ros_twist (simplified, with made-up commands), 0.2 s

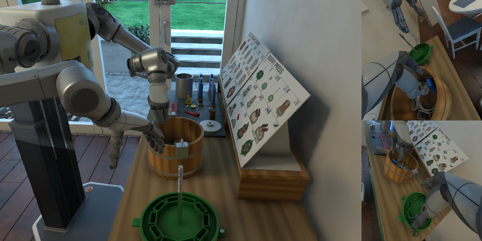R 461 -409 1055, 0 0 -100, 68 73 0, 104, tips 9 -10 133, 25 112 135, 6 113 135, -11 113 131. L 452 -137 983, 0 0 -100, -35 94 0, 24, tips 14 -23 134, 16 -79 136, 7 -47 80, -11 -44 71. Base. Camera 653 -925 1463, -12 86 -50, 99 15 2

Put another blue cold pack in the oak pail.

right_twist: {linear: {x: 0.000, y: 0.000, z: 0.000}, angular: {x: 0.00, y: 0.00, z: 0.00}}
right_gripper: {position: 0.104}
right_thumb: {thumb_x: 0.000, thumb_y: 0.000, thumb_z: 0.000}
right_index: {index_x: 0.000, index_y: 0.000, index_z: 0.000}
right_middle: {middle_x: 0.000, middle_y: 0.000, middle_z: 0.000}
right_ring: {ring_x: 0.000, ring_y: 0.000, ring_z: 0.000}
left_twist: {linear: {x: 0.028, y: 0.086, z: 0.107}, angular: {x: 0.00, y: 0.00, z: -0.04}}
left_gripper: {position: 0.024}
left_thumb: {thumb_x: 0.000, thumb_y: 0.000, thumb_z: 0.000}
left_index: {index_x: 0.000, index_y: 0.000, index_z: 0.000}
left_middle: {middle_x: 0.000, middle_y: 0.000, middle_z: 0.000}
left_ring: {ring_x: 0.000, ring_y: 0.000, ring_z: 0.000}
cmd_vel: {linear: {x: 0.000, y: 0.000}, angular: {z: 0.00}}
